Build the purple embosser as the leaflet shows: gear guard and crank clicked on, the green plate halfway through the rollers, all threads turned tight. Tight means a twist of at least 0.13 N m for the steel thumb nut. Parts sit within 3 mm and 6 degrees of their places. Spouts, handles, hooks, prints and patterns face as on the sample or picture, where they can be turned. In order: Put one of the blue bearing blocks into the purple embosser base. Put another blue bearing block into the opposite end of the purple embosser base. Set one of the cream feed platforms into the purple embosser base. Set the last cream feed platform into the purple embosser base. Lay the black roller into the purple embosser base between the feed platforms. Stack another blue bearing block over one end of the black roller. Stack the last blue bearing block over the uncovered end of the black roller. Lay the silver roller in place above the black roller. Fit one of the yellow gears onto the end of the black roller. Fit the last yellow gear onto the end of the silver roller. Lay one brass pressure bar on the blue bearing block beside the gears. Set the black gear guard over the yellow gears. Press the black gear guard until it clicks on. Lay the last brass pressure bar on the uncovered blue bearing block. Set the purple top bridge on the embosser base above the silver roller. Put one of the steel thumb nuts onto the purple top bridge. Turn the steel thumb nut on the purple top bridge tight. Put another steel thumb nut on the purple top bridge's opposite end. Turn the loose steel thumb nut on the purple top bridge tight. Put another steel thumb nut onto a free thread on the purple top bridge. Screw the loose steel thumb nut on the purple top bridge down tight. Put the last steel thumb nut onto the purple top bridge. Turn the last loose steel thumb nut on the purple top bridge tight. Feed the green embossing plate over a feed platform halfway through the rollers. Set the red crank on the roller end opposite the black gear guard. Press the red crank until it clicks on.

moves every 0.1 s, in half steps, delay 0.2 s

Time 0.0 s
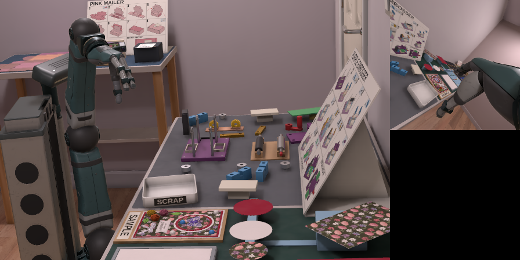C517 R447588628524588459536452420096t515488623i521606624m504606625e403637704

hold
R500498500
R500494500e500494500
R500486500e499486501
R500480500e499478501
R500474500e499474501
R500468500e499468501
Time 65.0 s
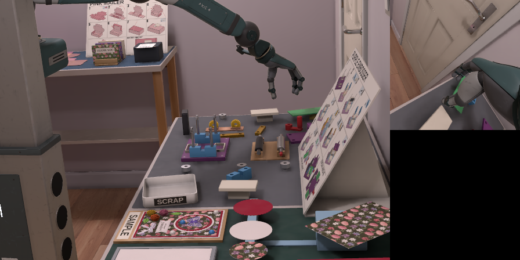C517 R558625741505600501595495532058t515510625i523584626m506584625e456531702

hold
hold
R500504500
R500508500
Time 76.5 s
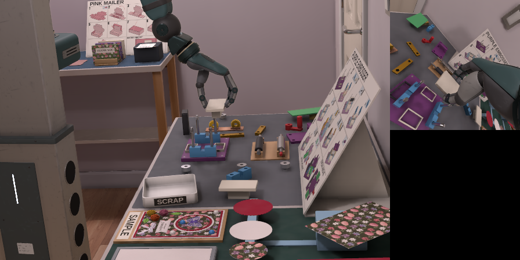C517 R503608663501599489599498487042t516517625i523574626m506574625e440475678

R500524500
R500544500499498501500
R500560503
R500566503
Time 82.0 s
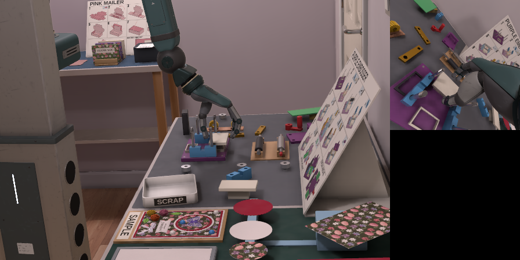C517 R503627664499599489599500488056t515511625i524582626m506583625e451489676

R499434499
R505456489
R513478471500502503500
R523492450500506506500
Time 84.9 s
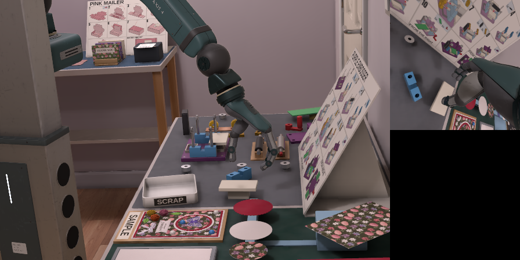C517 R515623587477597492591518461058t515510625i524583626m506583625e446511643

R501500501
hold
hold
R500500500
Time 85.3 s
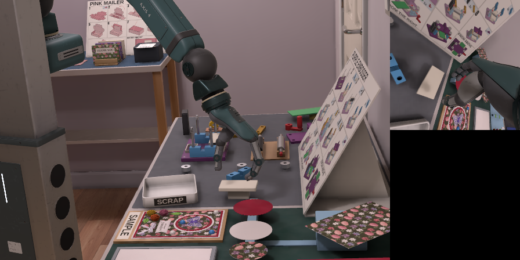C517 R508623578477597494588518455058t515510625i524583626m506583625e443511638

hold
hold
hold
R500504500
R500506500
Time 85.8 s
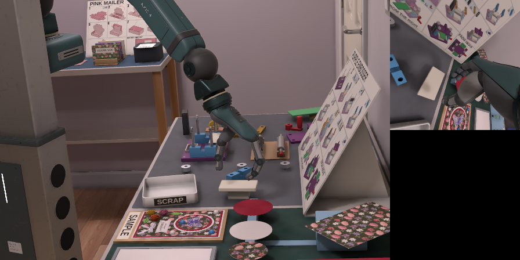C517 R508623578477597493588518455058t515510625i524583626m506583625e443511638

R500506500
hold
hold
R500498500
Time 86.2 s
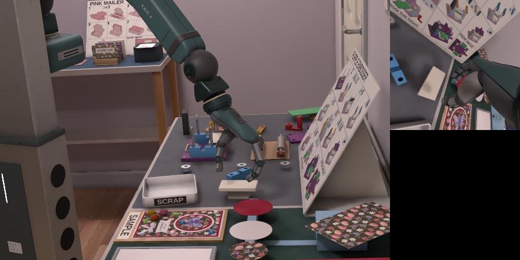C517 R508625578477597494588518455058t515510625i524583626m506583625e444512638

hold
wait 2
R500516500
R500534500
R501540501
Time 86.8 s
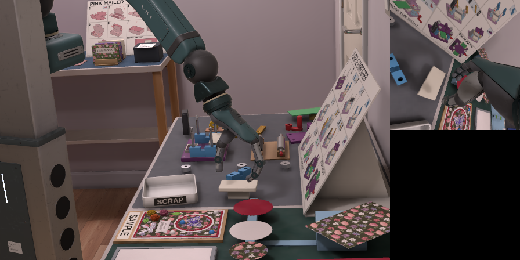C517 R508626578477597493588518455058t515510625i524583626m506583625e444512638

R503534506500498500500
R510518515500496500500
R518506525500496500500
R521500531500494500500
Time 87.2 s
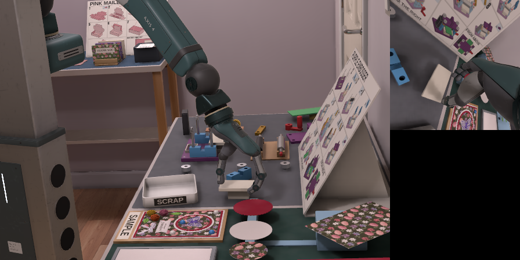C517 R509632579477597493588518456058t515510625i524583626m506583625e445517637

R521500533500494500500
R517500538500494500500
R511498541500494500500
R503498541500494500500
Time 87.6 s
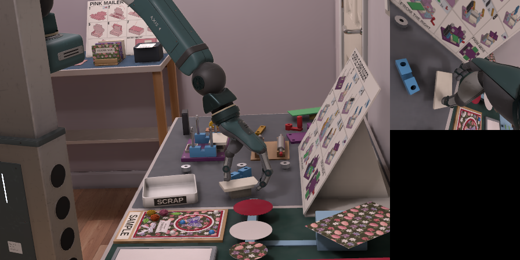C517 R513633587477597492590518460058t515510625i524583626m506583625e448516641

R498500540500494500500
R499498530
R500494517500498500500
R502482507
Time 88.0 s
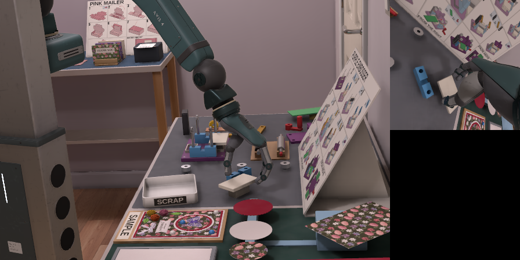C517 R514632595478597491592518464058t515510625i524583626m506583625e449512644

R501472499500502497500
R494476492498510490500
R487486485497514486500
R481492479495518482500
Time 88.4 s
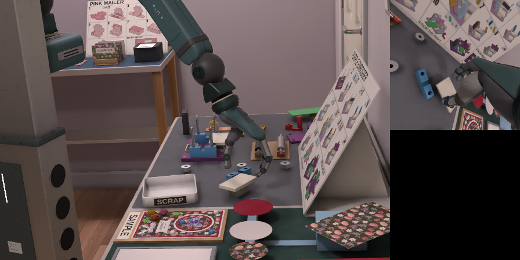C517 R513628594481598491591515461058t515510625i524583626m506583625e448508644

R480494475495520479500
R484496479495516482500
R490498488497510489500
R494500494500506494500
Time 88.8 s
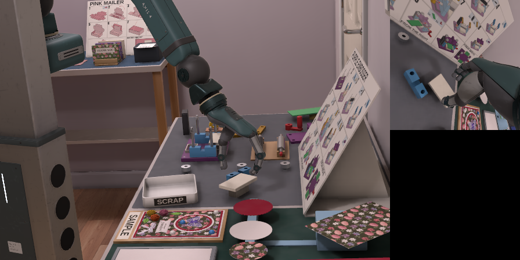C517 R510627590493599489586501449058t515510625i524583626m506583625e445505642

R497500497
hold
hold
hold
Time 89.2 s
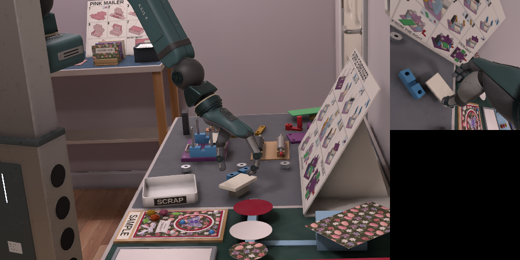C517 R510627589495599489585498447058t515510625i524583626m506583625e444505642

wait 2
R501500501501502499500
R500502503504508496500
R500504506508514494500
R499506507513518493500
R502506507511516491500
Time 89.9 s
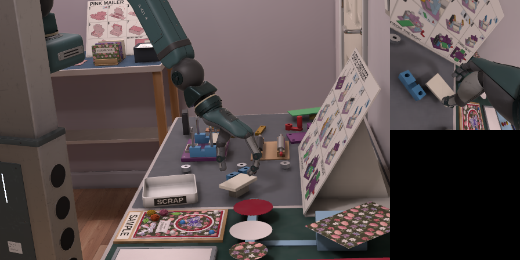C517 R510627590497600492583498444058t515510625i524583626m506583625e444505642

R500510506508514494500
R500520503506508497500
R499530501503504497500
R500530500
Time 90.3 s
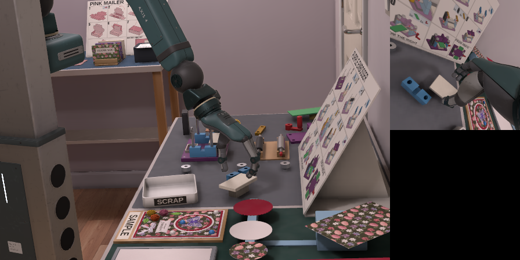C517 R510629591501600499576499435058t515510625i524583626m506583625e445506642

R500526500
R500514500500500500500
hold
hold
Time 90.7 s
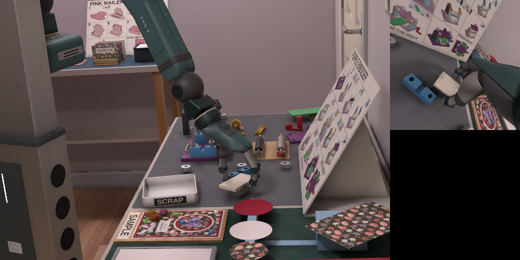C517 R510635591502600500575498434058t515510625i524583626m506583625e446511641

Rt500505500i500495500m500495500
hold
Rm500495500
Rt500504500i500495500m500495500
Rt500504500i500495500m500495500
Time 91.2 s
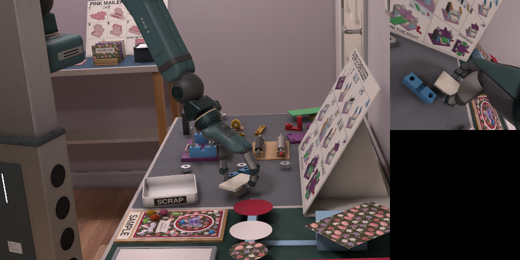C517 R510635591502600500575498434050t515514625i524579626m506579625e446511641

Rt500504500i500495500m500495500
Rt500500499i500499500m500499500
Rt500507499i500497499m500498499
Rt501513498i499495499m500496499
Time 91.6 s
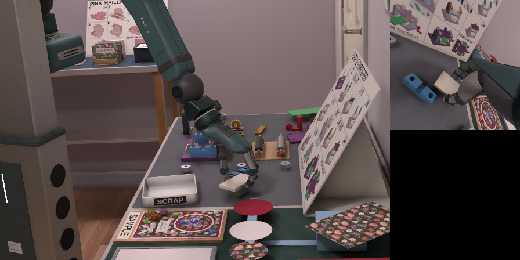C517 R510635591502600500575498434044t515515625i524575626m506575625e446511641

Rt501517497i499493498m500493498
Ri499493499
Rt501516497i499491499m500492498
hold
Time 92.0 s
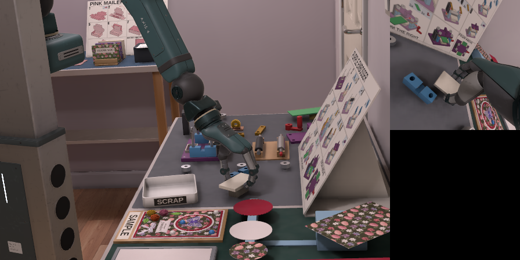C517 R510635591502600500575499434042t516518624i524575625m507575625e446511641

Rm499491498
hold
R500496500
R500482500
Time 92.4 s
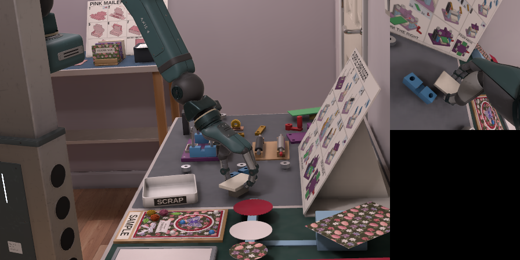C517 R510635591502600500575499434042t516517624i523575626m506575625e446511641

R500464500
R500434500
R500410500
R499406504
